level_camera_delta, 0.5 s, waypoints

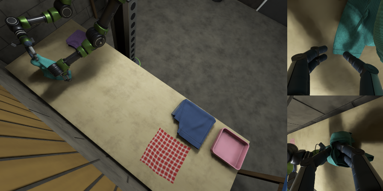R -698 903 597, 23 77 -59, -69 56 46, 0, tips 0 -11 145, 12 3 146, -12 6 147. L -537 1077 550, 0 100 0, -31 0 95, 37, tips 0 28 146, 12 -26 146, -12 -26 147. Base. Camera 1113, 8 93 35, 100 -8 0

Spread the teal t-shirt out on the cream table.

R500500500t500525486i500483490m500480489 L482517510500503500501t500500500i500500500m500500500 B500500500
